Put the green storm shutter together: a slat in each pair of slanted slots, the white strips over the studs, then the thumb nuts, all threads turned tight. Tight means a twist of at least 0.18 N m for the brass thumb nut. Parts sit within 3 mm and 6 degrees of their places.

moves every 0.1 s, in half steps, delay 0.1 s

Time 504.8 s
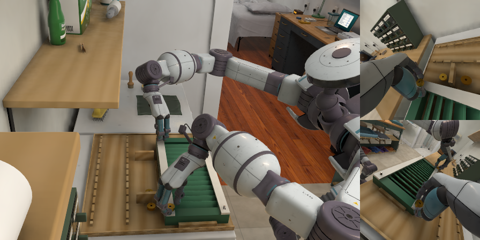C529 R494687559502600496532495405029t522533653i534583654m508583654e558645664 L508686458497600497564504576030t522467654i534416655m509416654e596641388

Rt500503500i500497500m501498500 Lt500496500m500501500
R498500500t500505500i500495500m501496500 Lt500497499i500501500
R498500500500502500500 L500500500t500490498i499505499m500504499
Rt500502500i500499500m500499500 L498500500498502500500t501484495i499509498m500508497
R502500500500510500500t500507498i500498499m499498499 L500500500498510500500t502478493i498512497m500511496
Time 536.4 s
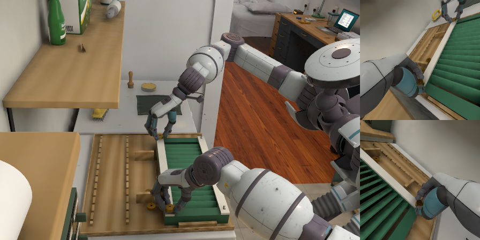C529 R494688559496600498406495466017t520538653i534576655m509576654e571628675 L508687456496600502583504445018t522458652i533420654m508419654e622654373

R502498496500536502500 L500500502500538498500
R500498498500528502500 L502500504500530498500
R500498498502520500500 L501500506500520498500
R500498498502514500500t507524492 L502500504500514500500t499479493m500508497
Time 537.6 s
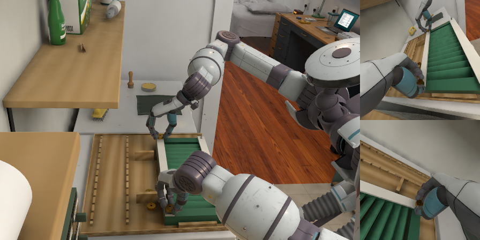C529 R495688559495600500400495508017t522538653i534576655m509576654e564624666 L508686456497600503553504416017t523458652i533420654m508420654e616656376

R500498496500512500500 L502502504500514498500
R500498498500512500500 L502502504500514498500
R500498498502512500500 L502502504500514500500
R500498496502512500500 L502502504500514500500
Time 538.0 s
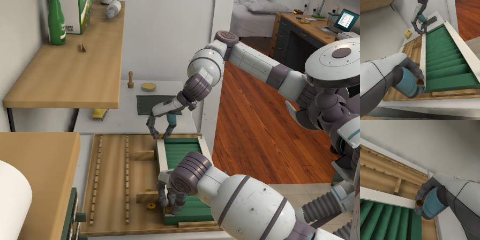C529 R495688558495600501402495517017t522539653i534576655m509576654e562624664 L508686456498600504546504411017t523458652i533420654m508420654e615657377

R500498496500512500500 L502500504500514498500
R500498498500512500500e492488485 L502500504500514498500e489496505
R500498498500512500500 L502502504500514498500t496479492i499507498
R500498496500522500500 L502502504500522498500
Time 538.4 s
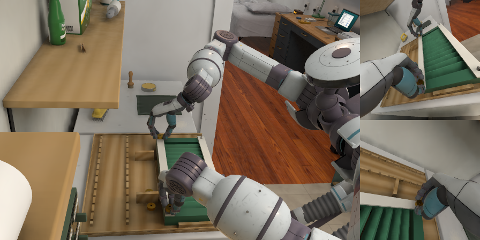C529 R495687558494600501404494526017t522539653i534576655m509576654e560622661 L508686456498600504537505407017t523458652i533420654m508420654e613657377

R498498496500530498500t504523493i498488496 L502502504498530498500
R498498496502528498500 L502502504498528500500
R500498496502520500500 L502502504500520500500
R500498498500514500500 L502502504500516498500
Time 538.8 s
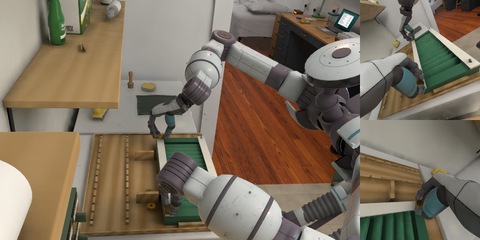C529 R495687558495600502410495544017t521539653i534576655m509577654e557621656 L508686456498600504520505402017t523458652i533421654m508420654e608658380

R498498498500512500500 L502502504498514498500
R498500498500512500500e492490483 L502502504498514498500t495480492
R500500498500512500500 L502502504500514498500
R500498498502508500500t505522493 L502502504500510498500
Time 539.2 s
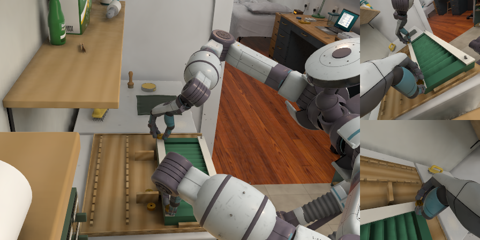C529 R495687558495600502415495552017t521539653i534576655m509577654e555620653 L508686456499600504510505401017t523458652i533421654m508420654e606658381

Lt494479492i500505498
hold
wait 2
Rt503512497i499493498m499494498 Lt496488496i499503499m500505498
Rt500501500i500499500m500499500 L503500504500500500500t500499500i500501500m500501500
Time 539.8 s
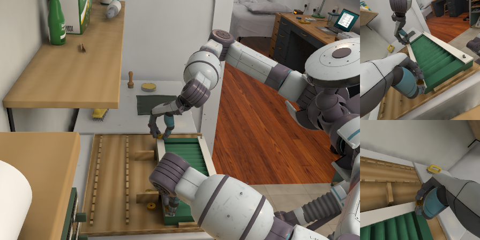C529 R495687558495600503416494554017t521539653i534576655m509577654e554620651 L508687456499600505508505400017t523458652i534421653m508420654e605658382

R498500498500498500500t500499500i500501500m500501500 Lt500501500i500499500m500499500
R500500498500496500500 L502502504498496498500
R500498500500484500500t501500500i500501500m500501500 L502500502498486498500t499500499i500498500m500499500
R500496500500468498500t501499500i500501500 L502498502500474500500i500498500m500499500
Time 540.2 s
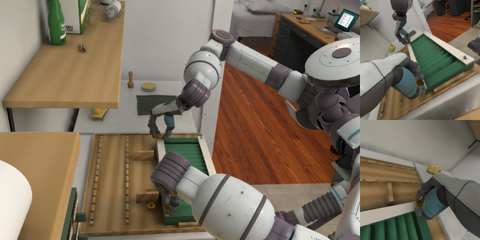C529 R495687558495600503415494552021t521537653i534578655m509579654e555620652 L508686456500600504511504401021t523462653i534421653m508419654e605658382

R502496500500448498500t501496500i500504500m500504500e534510554 L504498502500458500500t500500499m500498500e537488478
R500496502498430500500t500495500i499505500m500505500 L504498502500444500500t500499500i500501500
R500496504498418500500t500497500m500505499e555526577 L504498502500436500500m501500500
R499498506498412500500m500502500 L502500502500438502500i500502500m500502500
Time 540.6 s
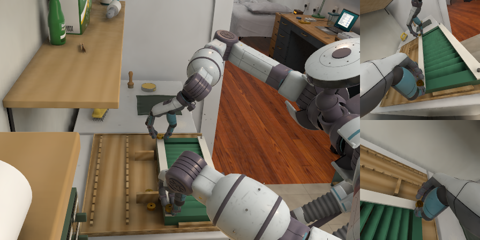C529 R495687558495600502401495511029t521533653i534582655m509583655e561622662 L508686456499600504544504410023t522462652i534420653m508417654e612656378

R498498504498414500500m500499500e553520563 L502502500500452502500
R496500502496420500500m500499500e543510546 L502502498500468502500
R496498500496426500500m500499500 L500502498502480500500
R498502502498432498500 L500504498
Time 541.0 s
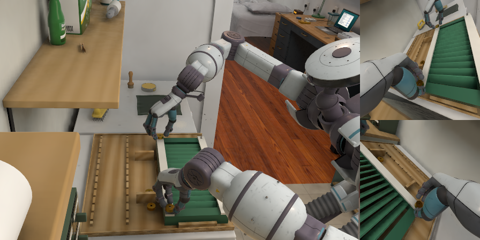C529 R494686558496600499413496451030t521533653i534583655m509583654e571626675 L508686457497600503570504429022t522462653i534421653m508417654e619654374

R498502502498434498500 L500502498500498500500m500502499
R498502500498436498500e496522502
R498504502498436498500
R500502500498440498500
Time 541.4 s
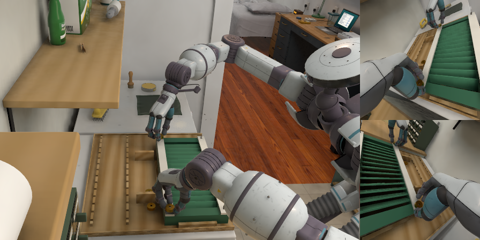C529 R494686558497600497447496415030t521533653i534583655m509583654e573631677 L508686457497600503572504431021t522461653i534421653m508418654e620654374

R500506500498450498500 Lm500502499
R500504500498464498500e483512488
R500502502498482498500 Lm500503499e500496500
hold
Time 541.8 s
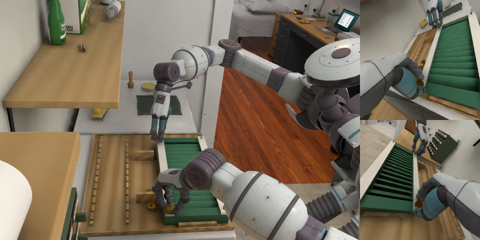C529 R494687558499600495477495403030t521533653i534583655m509583654e569636675 L508687457497600503572504431021t522461653i534421653m508418653e620654374

R500498500500500500500
hold
R500502498t500502500i500496500m500498500 Lt499500501i500496502m501499501
R502502498t500506500i500493500m500494500 L500502500t499498501i500496501m501498501
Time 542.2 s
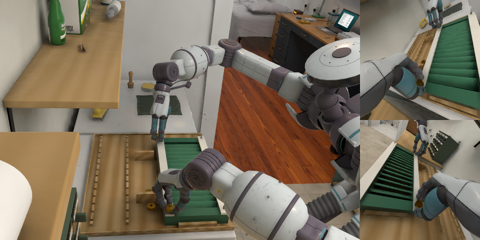C529 R494687558499600495478495403030t521533653i534583655m509583654e569635674 L508687456497600503572504431021t522461653i534421653m508418654e620654374

R502502500500502500500t500505500m500495500 L500502500500502502500
Rt500499500i500493500m500495500 Lt500499500i500501500m500501500
R500502500500502500500m500495500 L500500500500502500500t501493497i499505499m500505498
Rt501503499i500498499m500499500 Lt501490497i499507499m500506498
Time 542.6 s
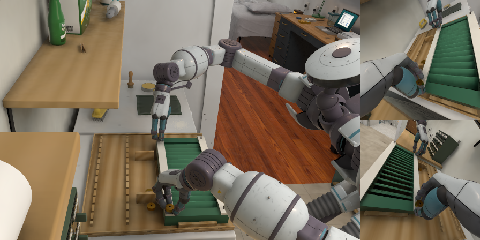C529 R494688558499600495477495403022t521534653i534576655m509578655e569635675 L508687456496600503571505430023t522461654i534418655m509417655e620654374

R500502500500506500500t501514497i499495498m500497498 L500500502500506500500
R502500500500520500500t502523494i498492497m500494497 L500500502500520500500t500490497i499505499m500506498
R502500500500530500500t503527492i498489496m499490496 L498500500500532500500t501487496i499506499m499507498
R500500498500534500500m499490496 L498500500500538500500t501484495i499506498m499508498
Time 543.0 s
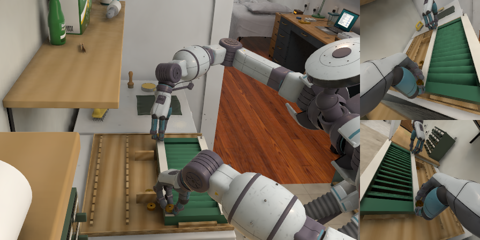C529 R495688558499600496467495406019t520537653i534575655m509577654e570635675 L508687456497600503564505423019t522459653i533422654m509418654e619654374

R500498498500536500500i498488496m499489495 L498500500500538500500t500482494i499507498m500509497
R498498500500536500500t506525492 L498500502500538498500t499480493i499508497
R498498500500536502500 L498500502498538498500t498479492m500509496e470500514
R498498500500536502500 L498500502498538500500t497479493i499508498
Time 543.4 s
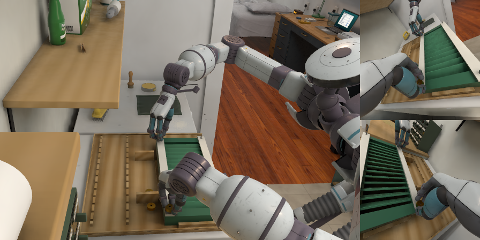C529 R495688558498600496443496418017t519538653i534573654m508577654e573632677 L508687456498600504540505408016t526458652i533423653m509420654e614657377

R500500500500536500500e504478498 L498498502500540500500t496480493
R500500500500536500500 L498500502500540498500t495481493m500510497
R500500500500536500500t506523493i498490497 L498500500500534498500
R500500500500536500500 L500500502500520500500t493482493m501511496
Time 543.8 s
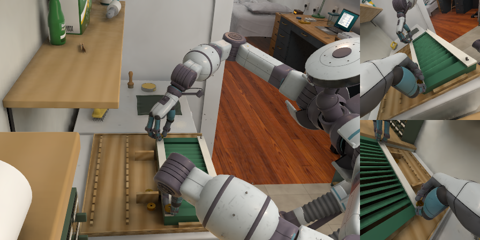C529 R495688558497600497423496436016t519538653i534573654m508577654e574628677 L508687456499600505513505401014t528456652i533425653m508419654e607657381

R500500500502534502500 L500500502
R500500500502526502500e495484491 Lt491482493i500505498
R500500500500516500500t508522494i498492497
R500500502500512500500t509521494
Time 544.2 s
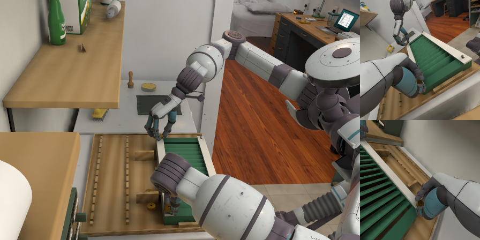C529 R495688558496600498412495453016t517538652i534572654m509578654e573626676 L508687456499600505507505400013t526456652i533427653m509418654e605658382

R500500502500514500500 Lt491482493i499502499
R500500502500514500500t510520494
R498500500500514500500
R498500500500514500500
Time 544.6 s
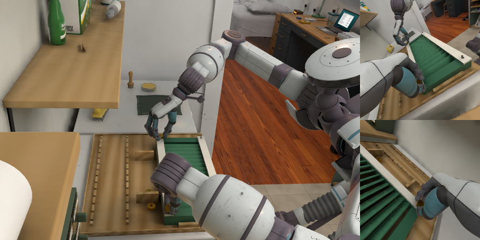C529 R495688558495600498408495461017t517538653i534573654m509579654e572625675 L508687456499600505507505400013t526456652i533426653m509418654e605658382

R500500502500512500500 Lt490483493
R500500502502512500500
R498500502502514500500t503520494m499486494
R498500504500514500500
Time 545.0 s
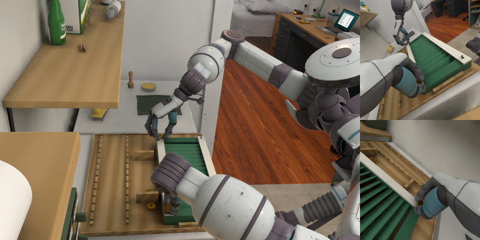C529 R495688558495600499405495470015t524540653i534571654m509579655e571624673 L508687456499600505507505400013t525456652i533426652m509418654e605658382

R498500504500514500500
R498500504500514500500 Lt489483493i500502500m500513495
R500500504500514500500
R500500504500512500500t503520494m500485494e495488489
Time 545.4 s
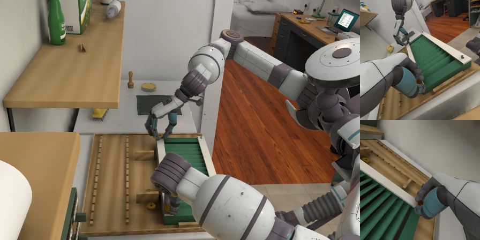C529 R495688558495600499402495479015t523540653i534571654m508580655e569624672 L508687456499600505507505400013t525456652i533426653m509418654e605658382

R498500504502512500500
R498500504502514500500
R498500504500514500500t503519494i499495498
R500500504500514498500
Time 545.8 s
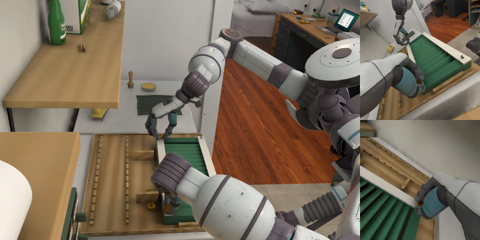C529 R495688557494600499401494487015t522539653i533570654m510580655e568622670 L508687456499600505508505400013t524456652i533427653m509418654e605658382

R500500504500514498500
R500500504500514500500t503518494i499497498
R499500506500514500500t500516495i499497499
R501500506502512500500
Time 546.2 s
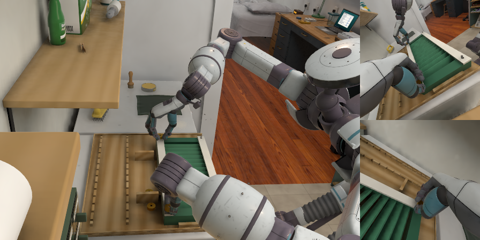C529 R495688557495600499400495497013t525541652i534569653m510580655e566621668 L508687456499600505507505400013t524456652i533427653m509418654e605658382

R499500506502516500500t499517494m498483492
R499502506500526498500
R499502506500530498500t499517495i499496499m499482493e483486474
R499500506502524500500 Li500500499m500514494
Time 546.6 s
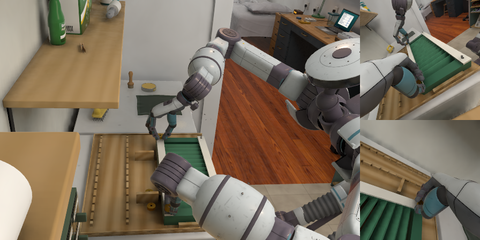C529 R495688557495600500401495511013t523542652i534569653m508580655e564621665 L508687456499600505508505400013t524456652i533427653m509417654e605658382

R501500506502518500500
R501502506500516500500t501516495i499498500m499484494
R501502508500514498500t501515496i499499500m499484494
R501502508502514498500t501513496i499500500m499485494
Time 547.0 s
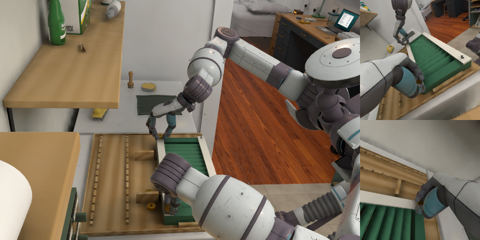C529 R495687557494600501403494523013t521541653i534568654m510581656e561619661 L508687456499600505507505400013t524456652i533426652m510417654e605658382

R501502506502514498500t502512497
R501502508500514498500t502511497i499501500m498486494
R500500502500500500500t502510497i500502500 L500500502
Rt503511497
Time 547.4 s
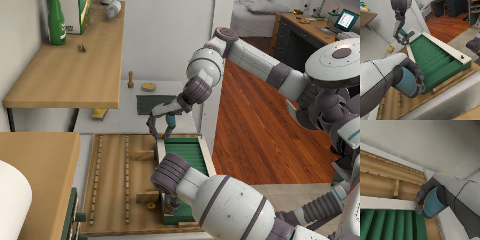C529 R495687557495600501405495530014t520541653i533568654m510581656e559618658 L508687456499600505507505400013t524455652i533426652m510417654e605658382

Rm499485494 Lt490484494i499505499m499513495
Rm499484493
hold
Ri499498499
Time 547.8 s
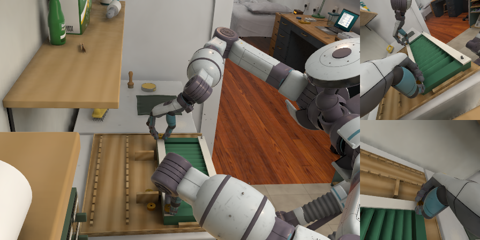C529 R495687557494600501404494528015t521540653i534571654m509580655e560618659 L509687456499600505507505400012t523456652i532430651m509417654e605658382

Rt501509498i499499500m499489496 L494500501500500500500t494489496i500501500m500509497
Rt500502499i500499500m500498499 L492498501t499497499i500499500m500502499
Rt500499500i500501500m500501500 L488496501498498500500t500501500m500499500
Li500499500
Rt500499500i500502500m500501500 L492498501500494500500t498501500i500499500
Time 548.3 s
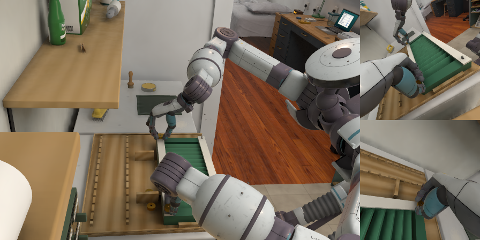C529 R495687557494600501404494528017t521538653i534571654m509582655e560618659 L508687456500600504508504400014t525457652i533429652m509416654e605658382

Ri500502500 L494498501500484500500t498501500m500499500
Rt500497500i500504500m500504500 L496496502500470500500t497502500i499498500m500497500
Rt501493499i500511500m500506499 L498496502500452502500t497501499
Rt501489500i500513501m500508500 L498498500500440502500i499499499m500499500e552486472
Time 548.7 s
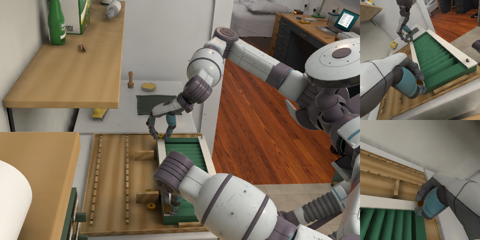C529 R495687557494600501404494528021t521537653i533574654m509583655e560618659 L508686457500600504520504402019t524461653i533426652m509415654e607658381

Rt501493500i500511501m500504500 L500498500500436502500m500501500
Rm500501500 L500500500502438502500t499499499m500502500
Rm500498499 L500502498502450502500m500503500
L500502498500468502500t500499500m500503500
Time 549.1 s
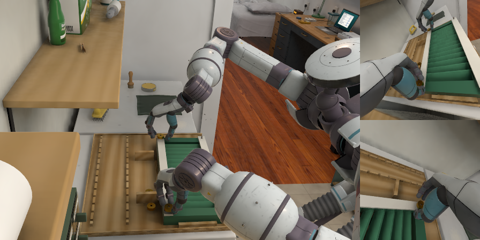C529 R495687557494600501404494528040t521528653i534587655m509590655e560618659 L508686457498600503561503421021t522461652i532424652m509414654e616655376

Rm500499500 L498502498500484502500i500502500m500503500
Lt501500500m500503499
Lm500503499
Lt501499500i500502499m500503499
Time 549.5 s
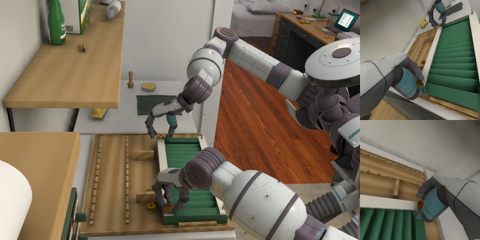C529 R495687557494600501404494528040t521528653i534587655m509588655e560618659 L508686457497600503572504431020t522461652i533425652m509416654e619655374

Lm500504499
hold
Lt501499500i499502500
R498500498
Lm499504499
hold
Lt500498500
Lt499503502i500494503m500502500
L501504492t499504501i501497503m500500501
L501504488
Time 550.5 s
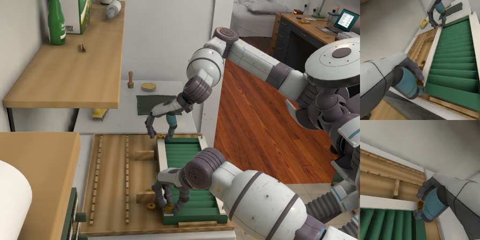C529 R494687557494600501404494528040t521528653i534587655m509588655e560618658 L508686457497600503572505431022t523462653i533423654m509417654e619655374

L503504490498502500500t500493499i500501500m500503499
Lt501483496i499506498m500508497
L502504496500502498500t502475492i498511496m499513495
L500502496500502498500i498511496m499513495
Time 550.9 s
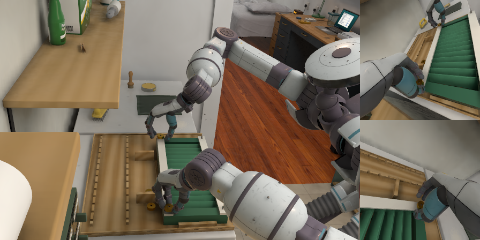C529 R494687557494600501404494528040t521528653i534587655m509588655e560618658 L508687456496600502571504430018t522457652i534420655m509416655e620655374

L500502496500512500500t502480493i498512496m499514495e496494502
L500502496498528500500t501481493m500514495
L500500496498536500500
L500502496500538498500
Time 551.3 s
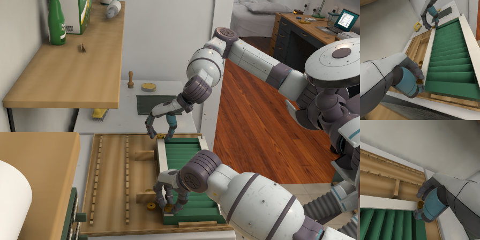C529 R494687557494600502404494528040t521528653i534587655m509588655e560618658 L508687456497600503561504421016t524455652i534421654m508417654e618654375

L500502496500538498500
R502500500 L502502498500538498500
L502502498500532498500t496482494
L502500498498522498500
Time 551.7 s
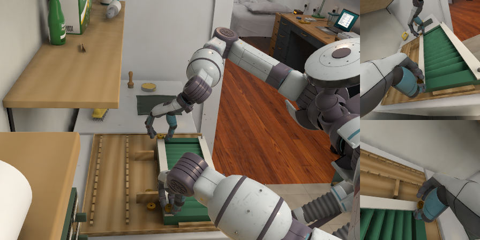C529 R494687557494600502404494528040t521528653i534587655m509588655e560618658 L508687456498600504538504407015t527455652i533421654m508418654e613657377

L500500498498516500500t494482494
L500500498500514500500
L500502498500514500500
L498502498500514500500e487494506
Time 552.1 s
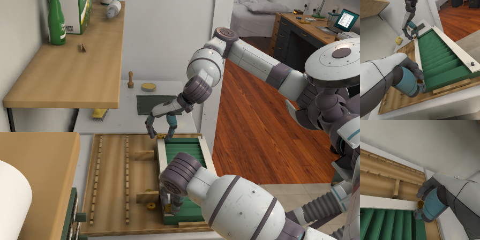C529 R495687557494600502404494528040t521528653i534587655m509588655e560618658 L508687456499600504527504404014t527455652i533423654m508418654e610658379

L498502498500520498500t493483493i499508498
L498502498500530498500
L498502498500526500500t492483493
L498502498500514500500
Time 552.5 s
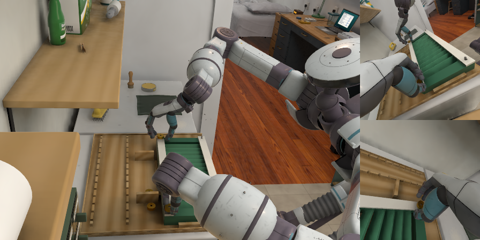C529 R495687557494600502404494528040t521528653i534587655m509588655e560618658 L508687456500600504511504401013t528454652i533425654m508418654e606658381

Lt490483493m501513495
L500500500500500500500
hold
Lt489483493i499506498
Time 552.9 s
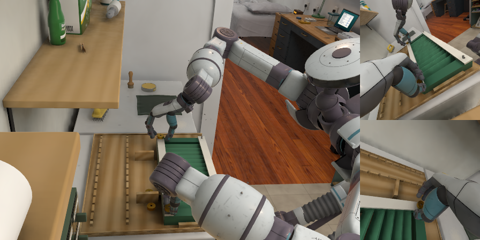C529 R495687557494600502404494528040t521528653i534587655m509588655e560618658 L508687456499600505509505400013t527454652i534425654m508417654e605658382

hold
Lt488483493
Rt500501500i500498500m500499500 Lt491486495i499505499m500512496
R500502502t500504500i500495500m500495500 Lt496494498i500502500m500505499
R499502506500502498500t500508500i500491500m500492500 Lt502500500i500498501m499501500
R497502506t500510500i500490500m500489500 Lt502501500i500497500m499500500
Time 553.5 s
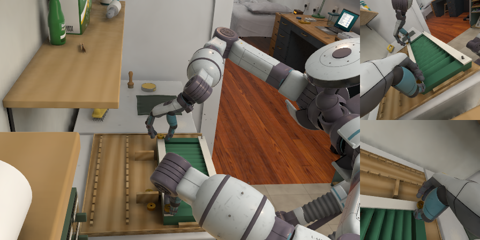C529 R495687557494600502404494528037t522529653i534586655m509587655e560619659 L508687456499600505508505400012t525454652i533427653m509416655e605658382

Rt500511500i500494500m500493500 Lt501501500i500497500m500500499
R500500500500502500500t500505501i500494500m500494500 Lt500501500i500498500
Rt500502499i500498499m500498499 Lt500502500i500497500m500498499
R500502500500502500500t501510496i499494498m499493497 Lt498509500i500493500m500495499
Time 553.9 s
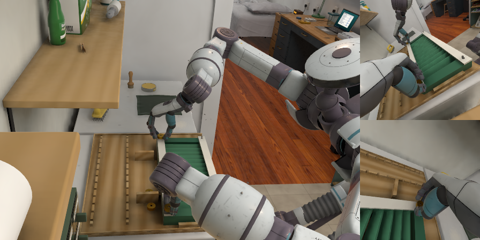C529 R495687558495600502405495530021t522536654i534576655m509579655e560619659 L508687456499600505508505400016t527456652i533423654m508415655e605658382

Rt502519493i499492497m499489495 Lt496516501i500491501m500492500
R500500500500502500500t502522493i499491497m499488495 Lt495513501i500492501m501494500
R500500500500504500500 Lm501499501
R498500500500510500500t502523493i498491497m499487495 Li500498500m500502500
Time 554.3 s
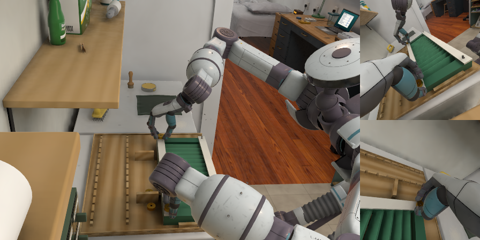C529 R495688558495600502405495531017t522538653i534572654m509578655e560619658 L508687456499600504508504400037t524469653i533415654m509408654e605658382

R498498500500518500500m500486494 Lt499501500i500499500m500503500
R498500500500524500500 Lm500503500
R500500500500524500500 Lm500503500
R500498500500524500500e487488474
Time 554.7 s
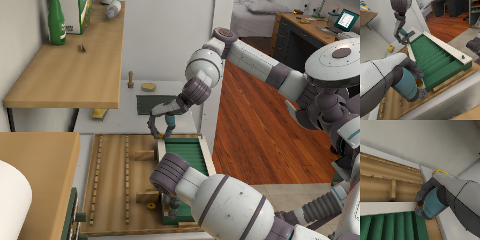C529 R495688558495600502409495542016t520538653i533571653m509578655e557618655 L508687456499600504508504400039t522471653i533413655m509410654e605658382

R500500500500524500500
R500500500502526500500
R500500500502526500500
R500500500500524500500t506522493i499493497m498486494
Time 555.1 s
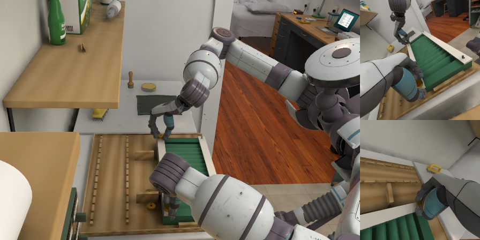C529 R494688558496600502419495558016t519538653i533571653m510578655e554617650 L508687456499600504508504400038t522471653i533413655m509412654e605658382

R500500502500524500500
R500500502500518500500t509521494i499494498
hold
Rt512522493
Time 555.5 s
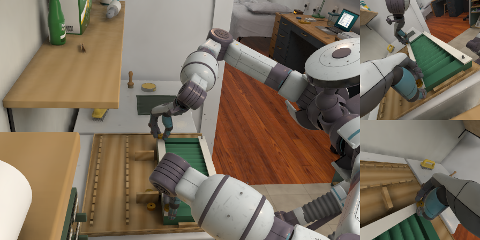C529 R494688558496600503428495570016t515538652i534570653m509579655e552617645 L508687455499600504508504400038t522471653i533413655m509412654e605658382

hold
Rt511518495i498495498m500487495 L500498500t499500500i500501500m500501500
Rt505508498i499498499m500495498 L500482500t499496500i500504500m500504500
Rt500499500i500501500m499500500 L500464500t499493500i500508500m500508500
Rm499501500 L498466504500492500500t500490500i500510500m500510500
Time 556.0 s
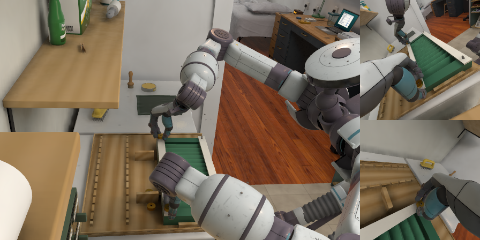C529 R494688558496600503429495570017t516538652i534571653m509579655e552617645 L508685455499600505508505400037t521471653i533414655m509413654e605658382

Ri500501500 L495484505500484500500t500489500i500511500m500511500
Rt500500499i500501500m500501500 L493496505500480500500t500490500i500505500m500505500
Rt500498500i500502500m500502500 L491498507500480500500t500497500i500505500m500505500
Rt501494500i500508500m500506500 L489498509500474500500t500497500i500503500m500504500
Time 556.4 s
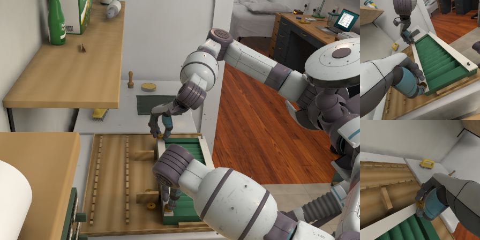C529 R494688558496600503429495570021t516535652i534573654m508580655e552617645 L507681456499600504518504402013t521459653i533426655m509425655e605656381

R500498500t504493501i500513501 L487498510500468500500t500498499i500503499m500503499e513486492
R502482500t504496501i499510501m501504500e504486498 L488498513500464500500t500501500i500501500m500501500
R504462500t504500501e508476499 L489498511500464500500t500499500m500501500
R506460501500490500500m501500499e514480514 L486498512500464500500t501495499i500503500m500503500
